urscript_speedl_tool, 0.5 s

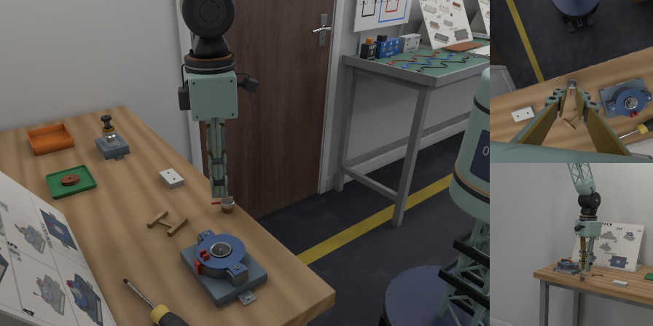R -65 411 657, 0 100 0, 14 0 -99, 24. Base. Camera 487, -1 49 87, 100 2 0

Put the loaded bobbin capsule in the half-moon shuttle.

speedl(in_tool([0.030, 0.000, 0.043, 0.00, 0.00, -0.02]), a=5)
rq_move(220)
set_base([0.000, 0.000, 0.000])
